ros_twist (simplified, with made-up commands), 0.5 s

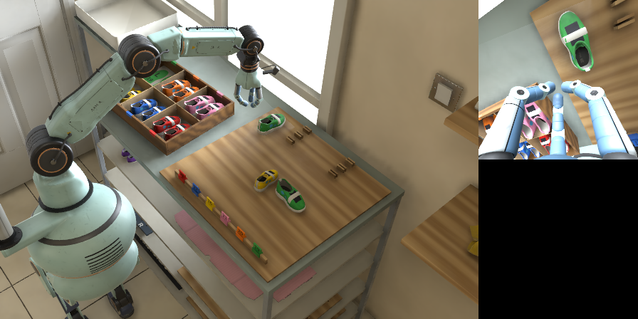R -155 -659 927, 2 -6 -100, -58 81 -6, 12, tips 0 -14 146, 12 7 146, -12 7 147. Base. Camera -1265 308 2144, 54 -45 -71, -63 -77 1

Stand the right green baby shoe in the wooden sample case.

twist: {linear: {x: -0.068, y: -0.031, z: -0.001}, angular: {x: -0.01, y: 0.01, z: -0.03}}
gripper: {position: 0.013}
thumb: {thumb_x: 0.000, thumb_y: 0.000, thumb_z: 0.000}
index: {index_x: 0.000, index_y: 0.000, index_z: 0.000}
middle: {middle_x: 0.000, middle_y: 0.000, middle_z: 0.000}
cmd_vel: {linear: {x: 0.000, y: 0.000}, angular: {z: 0.000}}
